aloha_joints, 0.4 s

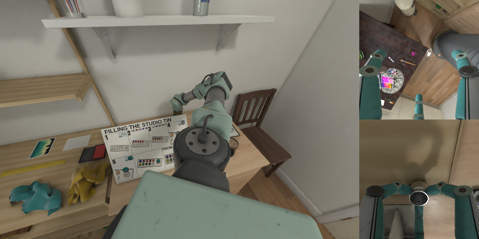R joints 90 98 -129 84 -101 59 -32, 219 -668 36, 0 0 -100, -100 -2 0, 33, tips 0 -25 132, 21 12 132, -21 12 132. L joints -11 141 10 101 -68 92 -103, 398 389 466, 0 0 -100, 0 -100 0, 142, tips 0 82 147, 71 -41 147, -71 -41 147. Torso joints 442. Base. Head -74 42. Camera 46 -82 684, 20 -71 -67, -96 -27 0
[-0.189, 2.462, 0.170, 1.761, -1.193, 1.605, -1.791, 1.00, 0.000, 0.082, 0.147, 0.071, -0.041, 0.147, -0.071, -0.041, 0.147, 1.564, 1.703, -2.253, 1.468, -1.761, 1.032, -0.559, 0.23, 0.000, -0.025, 0.132, 0.021, 0.012, 0.132, -0.021, 0.012, 0.132, 0.442, 0.000, 0.000, 0.000, -1.300, 0.734]

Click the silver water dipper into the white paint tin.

[-0.190, 2.462, 0.171, 1.761, -1.193, 1.605, -1.791, 1.00, 0.000, 0.082, 0.147, 0.071, -0.041, 0.147, -0.071, -0.041, 0.147, 1.490, 1.731, -2.126, 1.502, -1.798, 1.095, -0.568, 0.13, 0.000, -0.017, 0.128, 0.009, 0.005, 0.125, -0.008, 0.005, 0.125, 0.442, 0.000, 0.000, 0.000, -1.299, 0.734]
